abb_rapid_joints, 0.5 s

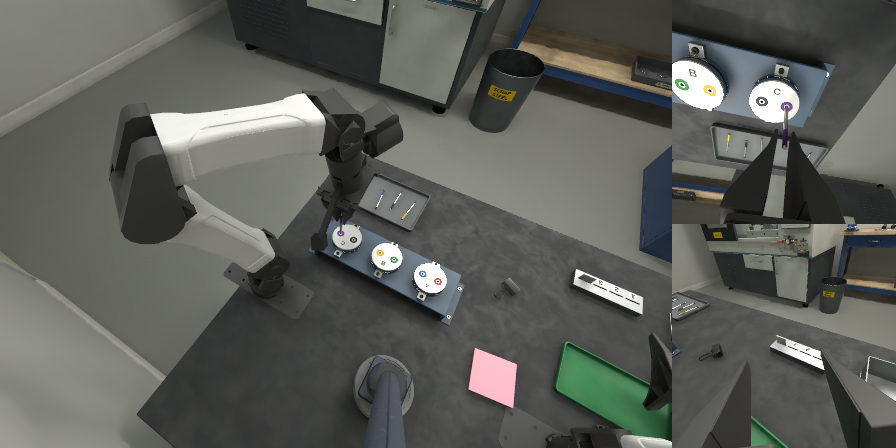R joints -65 3 143 61 18 54, 283 -368 128, 80 53 -27, 58 -80 14, 75. L joints 30 -23 124 67 98 31, 219 210 112, 25 1 -97, -3 100 1, 14. Camera -99 36 633, 48 28 -83, 51 -86 0
T_ROB_R: MoveAbsJ [-64.8,3.4,142.9,60.5,17.7,53.8], vmax, fine, tool0;
T_ROB_R: g_MoveTo 75.0;
T_ROB_L: MoveAbsJ [29.8,-23.3,124.1,66.9,97.8,30.5], vmax, fine, tool0;
T_ROB_L: g_MoveTo 13.9;

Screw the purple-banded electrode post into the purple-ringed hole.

T_ROB_L: MoveAbsJ [30.1,-19.4,121.3,78.8,104.7,91.7], vmax, fine, tool0;
